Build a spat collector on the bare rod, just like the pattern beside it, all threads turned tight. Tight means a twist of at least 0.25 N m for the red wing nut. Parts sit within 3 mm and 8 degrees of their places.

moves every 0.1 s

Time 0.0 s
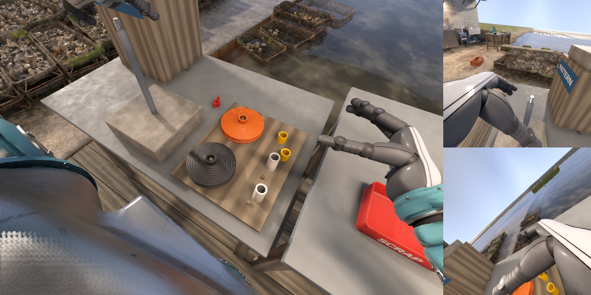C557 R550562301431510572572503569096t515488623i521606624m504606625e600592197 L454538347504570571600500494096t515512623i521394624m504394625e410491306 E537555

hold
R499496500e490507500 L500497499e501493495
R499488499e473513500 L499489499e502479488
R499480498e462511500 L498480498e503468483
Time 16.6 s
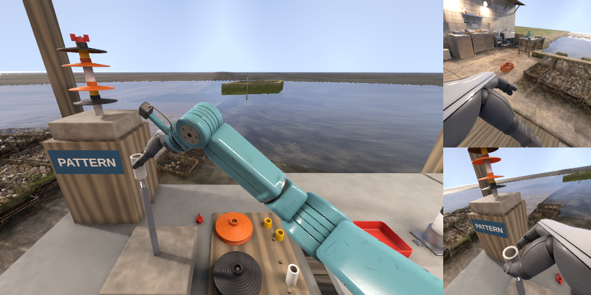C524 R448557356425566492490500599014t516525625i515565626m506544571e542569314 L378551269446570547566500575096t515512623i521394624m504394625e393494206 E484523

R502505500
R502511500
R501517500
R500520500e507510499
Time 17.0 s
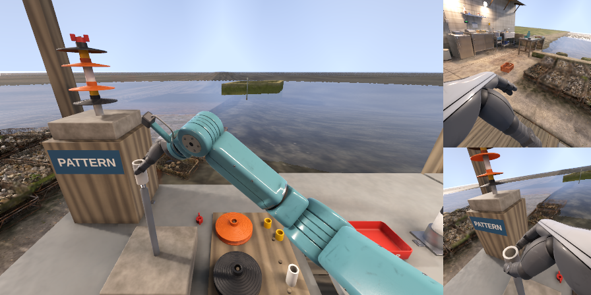C524 R448562356425565492490500599014t516525625i515565626m506544571e544572314 L378551269446570547566500575096t515512623i521394624m504394625e393494206 E484523

R500522500
R501522500
R500527500
R500535500
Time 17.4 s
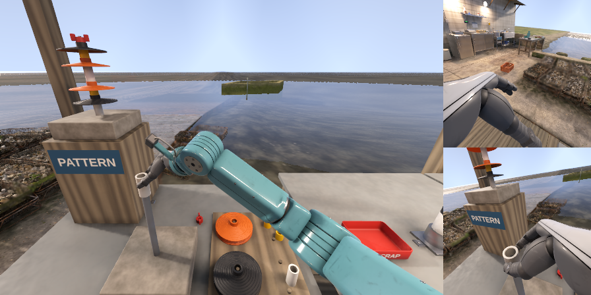C524 R448573356425565492490500599014t516525625i515565626m506544571e546578312 L378551268446570547566500575096t515512623i521394624m504394625e393494206 E484523

R500544500
R500549500
R500551500
R500551500e507522488
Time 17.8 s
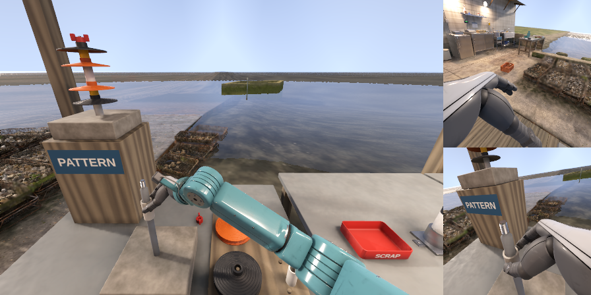C524 R448594356425566492490500599014t516525625i515565625m506544571e549589308 L378551268446570547566500575096t515512623i521394624m504394625e393494206 E484523

R500551500e506520488
R501551500e504520487
R500552500e502520487
R500549500
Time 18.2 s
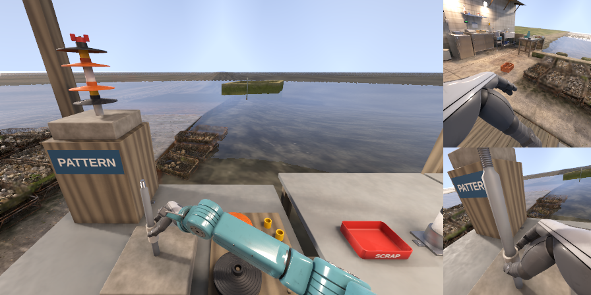C524 R448616356425565492490500599014t516525625i515565625m506544571e551598302 L378551268446570547566500575096t515512623i521394624m504394625e393494206 E484523

R500541500
R500532500
R500522500
R500514500
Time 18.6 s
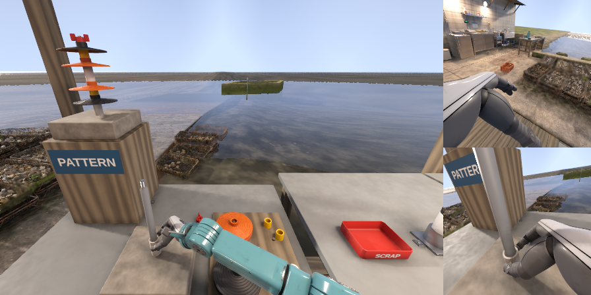C524 R449629356425565492490500599014t516525625i515565625m506544571e550603298 L378551268446570547566500575096t515512623i521394624m504394625e394494206 E484523

R500506500
hold
hold
Rt500502500i500498500
R502499500t499500500i500499500
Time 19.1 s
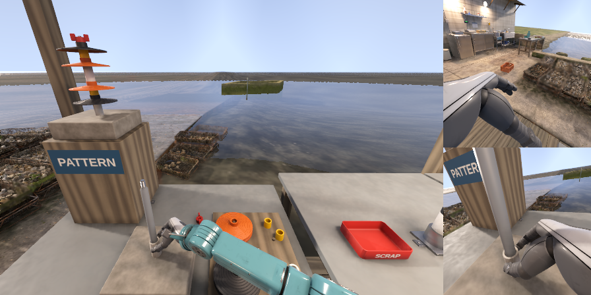C524 R448630356425565492490500599014t516525625i515565626m506544571e550603298 L378551268446570547566500575096t515512623i521394624m504394625e393494206 E484523

R506497501t500499500i500501500
R513494501t500498500i500502500
R524490501500501500500t500498500i500503500
R535488500500503500500t500495500i500507500m500500501e533500500
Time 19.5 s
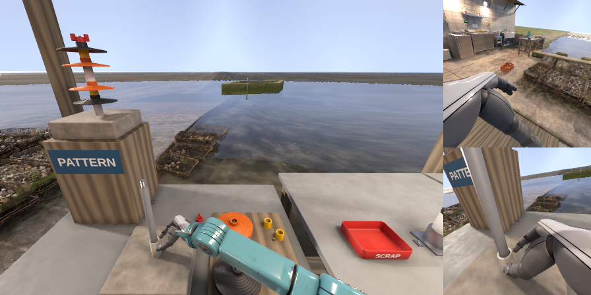C524 R454627357425566493491500600017t515523625i515567626m506544570e555603298 L378551268446570547566500575096t515512623i521394624m504394625e394494206 E484523

R543490496500506500500t500491500i500511500m500500502
R548493492500508499500t500489500i500512500
R550496489499510499500t500493500m500500503
R550497487500511500500
